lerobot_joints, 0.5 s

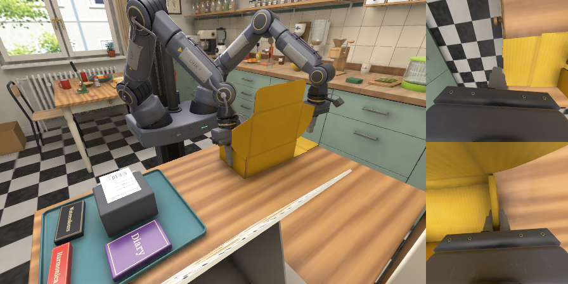R joints -26 47 -6 95 -34 38 51, 519 -49 28, 22 -2 -97, -8 -100 0, 9. L joints 4 43 -12 75 -17 59 -17, 552 343 43, -2 5 -100, -22 -97 -5, 0. Torso joints 513. Base. Camera 947 -424 419, -72 50 -49, 58 81 -2
{"right_j1.pos": -25.8, "right_j2.pos": 46.9, "right_j3.pos": -5.7, "right_j4.pos": 95.3, "right_j5.pos": -33.9, "right_j6.pos": 38.3, "right_j7.pos": 51.3, "right_grip.pos": 8, "left_j1.pos": 4.3, "left_j2.pos": 43.0, "left_j3.pos": -12.0, "left_j4.pos": 75.4, "left_j5.pos": -17.0, "left_j6.pos": 58.9, "left_j7.pos": -17.0, "left_grip.pos": 0, "t1.pos": 513.3, "forward.pos": 0.0, "left.pos": 0.0, "turn_left.pos": 0.0}

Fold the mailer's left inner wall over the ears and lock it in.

{"right_j1.pos": -25.5, "right_j2.pos": 47.5, "right_j3.pos": -5.7, "right_j4.pos": 95.3, "right_j5.pos": -33.8, "right_j6.pos": 37.7, "right_j7.pos": 51.4, "right_grip.pos": 6, "left_j1.pos": 4.9, "left_j2.pos": 44.2, "left_j3.pos": -12.0, "left_j4.pos": 75.5, "left_j5.pos": -17.1, "left_j6.pos": 57.6, "left_j7.pos": -17.2, "left_grip.pos": 0, "t1.pos": 512.9, "forward.pos": 0.0, "left.pos": 0.1, "turn_left.pos": 0.0}
